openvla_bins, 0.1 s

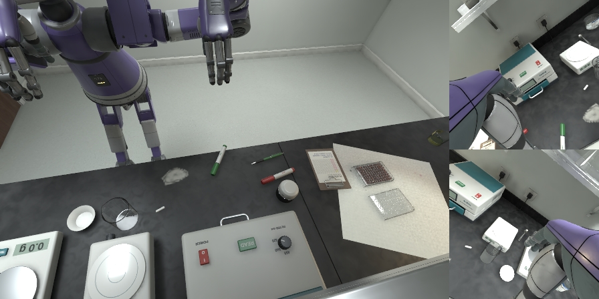R -369 -152 409, -5 57 82, 22 81 -54, 96, tips 15 -12 123, 21 106 124, 4 106 125, -13 107 122. L -34 -206 490, -5 57 82, -22 -81 54, 96, tips 15 12 123, 21 -106 124, 4 -106 125, -13 -107 122. Camera 654, 5 -57 -82

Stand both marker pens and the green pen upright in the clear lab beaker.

128 128 128 128 128 128 255 128 128 128 128 128 128 128 128 128 128 128 128 128 128 128 128 128 128 255 128 128 128 128 128 128 128 130 128 128 128 128
